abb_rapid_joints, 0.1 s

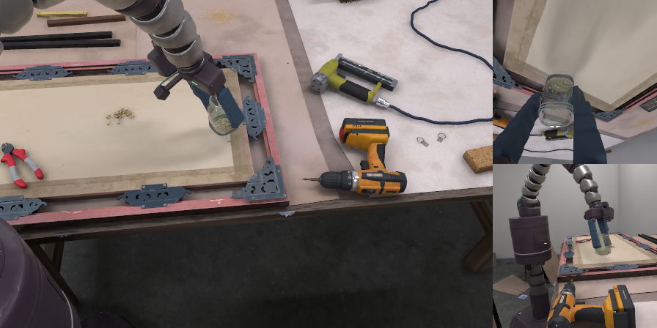R joints -8 16 6 22 -22 8 18, 684 21 916, 33 -2 -94, 3 100 -2, 71. Torso joints 247. Camera 82 -525 1697, 51 37 -78, 61 -79 3
MoveAbsJ [-8.4,16.5,5.8,22.1,-21.6,7.7,18.3], vmax, fine, tool0;
g_MoveTo 70.9;
Set_torso [247.3];

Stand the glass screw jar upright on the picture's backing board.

MoveAbsJ [-9.0,15.9,3.3,24.0,-19.9,6.2,22.9], vmax, fine, tool0;
g_MoveTo 57.4;
